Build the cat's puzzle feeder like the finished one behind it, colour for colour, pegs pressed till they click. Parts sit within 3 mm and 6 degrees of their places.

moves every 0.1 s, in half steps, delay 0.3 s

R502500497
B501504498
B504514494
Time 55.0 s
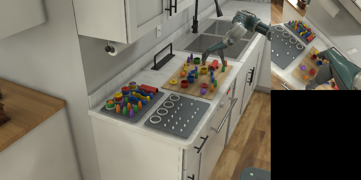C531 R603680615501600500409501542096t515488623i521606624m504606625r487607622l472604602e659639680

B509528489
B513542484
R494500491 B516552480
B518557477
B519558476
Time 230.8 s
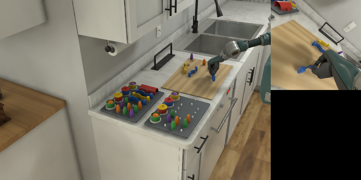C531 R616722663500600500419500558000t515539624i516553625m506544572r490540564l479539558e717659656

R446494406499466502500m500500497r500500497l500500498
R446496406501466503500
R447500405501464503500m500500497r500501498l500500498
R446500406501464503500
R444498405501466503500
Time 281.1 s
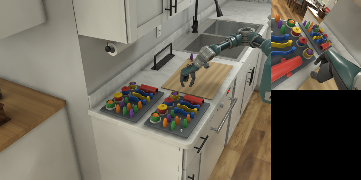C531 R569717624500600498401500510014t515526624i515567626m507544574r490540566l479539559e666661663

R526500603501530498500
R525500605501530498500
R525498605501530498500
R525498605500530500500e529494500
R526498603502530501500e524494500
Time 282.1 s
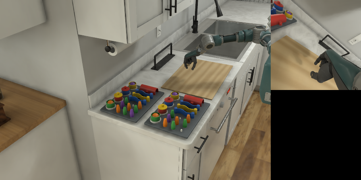C531 R583717682500600499421500561014t515526624i515567626m507544574r490540566l479539559e685659664

R526498603503530499500
R526498603500530500500e477498501
R526498603500530500500e470494501
R525496605503530499500
R526498603503530499500
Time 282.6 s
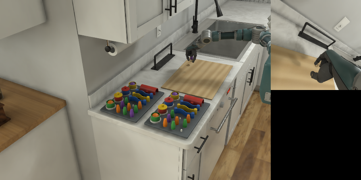C531 R590717711500600499440501580014t515526624i515567626m507544574r490540566l479539559e683660664

R526498603503530499500
R525498598503528499500
R520498580500520500500
R515500556500512500500
R508500527503506499500
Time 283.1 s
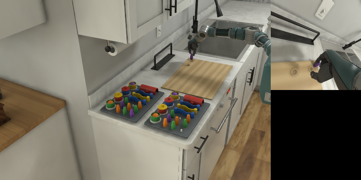C531 R596717739500600500464500593014t515526624i515567626m507544574r490540566l479539559e670661663

R504498505
hold
hold
hold
hold
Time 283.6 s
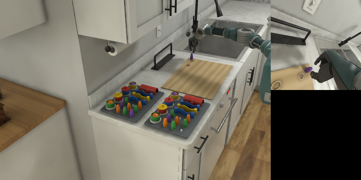C531 R599717748500600500470500595014t515526624i515567626m507544574r490540566l479539559e662662662

hold
hold
R501496491
hold
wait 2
R501518496
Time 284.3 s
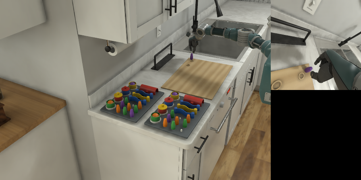C531 R598717747500600500470500595014t515526624i515567626m507544574r490540566l479539559e662662662

R499540494
R499544494
R499534494
R502518494
hold
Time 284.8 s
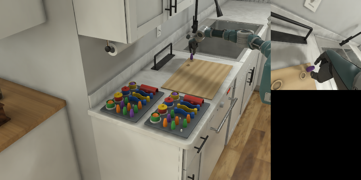C531 R598724748500600500470500595014t515526624i515567626m507544574r490540566l479539559e660665661

hold
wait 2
Rt500505500i500494500
hold
Rt500505500i500493500
R502496497t500505500i501493500
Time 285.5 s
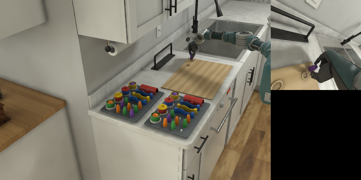C531 R598726748500600500470500595012t515528624i515566626m507544574r490540566l479539559e660666661

Rt500503499i501495498
R502498494t501508498i502492497m500500498r500500498l500500498
Rt501513496i502489496m500500497r500500497
R503494492m500500497r500500497l501500497
R501472491t501513496i501488496m500500497r500500497l501501497
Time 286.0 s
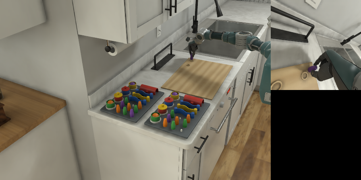C531 R598726748500600500470500595007t515530625i516560626m507544574r490540565l479539559e659666661

R500446486500498500500m500500497r500500497e510472507
R495428462500490500500m500500497r500500497l500500498
R489424434500484500500m500500497r500500497l500500498
R484440411500480500500
R480460396500478500500m500500497r500501498l500501498
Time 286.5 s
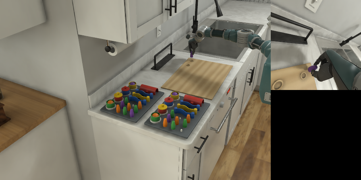C531 R597717745500600500467500594006t515532624i515560626m507544569r490540561l479540555e665661662

R477480389500476500500
R475492388500478500500m500500497r500501498l500501498e538494502
R474498387498478499500e526496501
R474498387497478501500e519498501
R475498388497478501500m500501499r499502499l500501500e514502500
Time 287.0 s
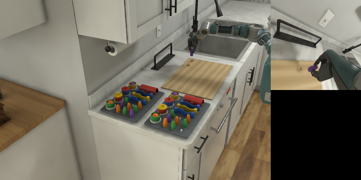C531 R592708719500600501449499586006t515532624i515560626m507545565r490541557l478541552e681657664

R477498389500478500500e507500500
R475500388500478500500
R475500388498478499500
R475500388498478499500
R474498390500478500500e484498501
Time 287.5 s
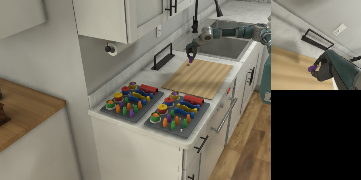C531 R585708690500600501433499574006t515532624i515560626m507545563r490543556l478542551e685656664

R476498391500478500500e477496501
R477498389500478500500e474498499
R475500388498478499500e468500500
R475500388498478499500e458498498
R475500388500478500500e453500497
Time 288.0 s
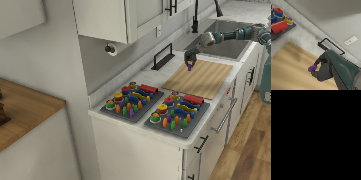C531 R578708661500600501419499559006t515532624i515560626m507546563r490543556l478542551e679656664

R477500389500478500500e453500494
R477498389499478502500e444502490
R477498389500478500500e439502490
R476498391498478499500e434502486
R475500388498478499500e430502481
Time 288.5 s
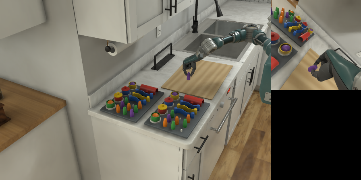C531 R571708631500600501409500542006t515532624i515560626m507546563r490543556l478542551e666656663

R477500389500478500500e428500474
R477500389499478502500e427502472
R477498389499478502500e426502466
R477498389500478500500e424502462
R476500391500478500500e424500452
